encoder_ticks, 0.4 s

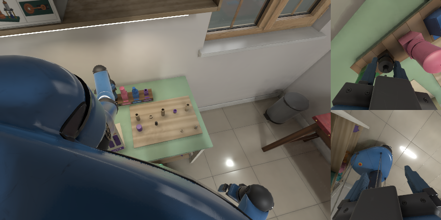R joints 7 -33 136 0 -103 -2, 230 -235 131, 0 0 -100, -8 -100 0, 94. L joints 52 36 48 0 -85 -60, 419 656 87, -1 -1 -100, -13 -99 1, 44. Torso joints 731. Base. Head 30 59. Camera 89 34 891, 44 26 -86, 50 -87 0
2131,1672,3592,2046,879,2020,94,2644,2462,2600,2048,1076,1370,44,731,0,0,2048,2390,2724

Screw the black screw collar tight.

2130,1672,3592,2046,879,2020,94,2645,2467,2592,2051,1076,1909,44,731,0,0,2048,2390,2724
